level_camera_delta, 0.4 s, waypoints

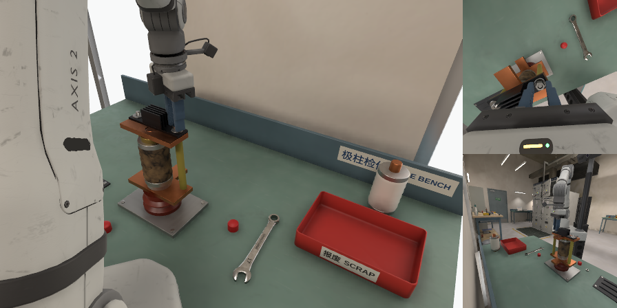R -119 329 607, 1 100 -1, 55 -1 -83, 24. Base. Camera 594, 0 56 83, 100 0 0

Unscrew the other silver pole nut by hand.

R501501500501604500500 B500500500
